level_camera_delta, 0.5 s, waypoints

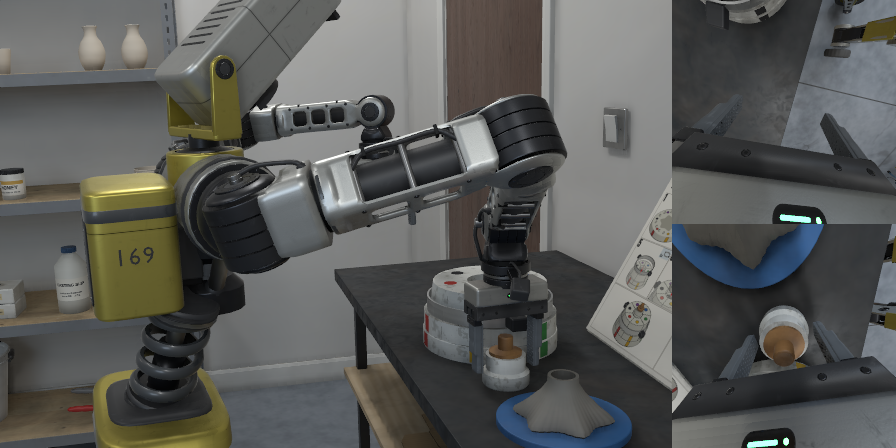R 233 428 1064, 0 100 0, -97 0 -24, 78. L 75 284 1431, 2 100 -5, -98 1 -18, 110. Base. Camera 464, -1 20 98, 100 4 0

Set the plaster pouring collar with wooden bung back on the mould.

R499489500500500500466 L500500500 B500500500
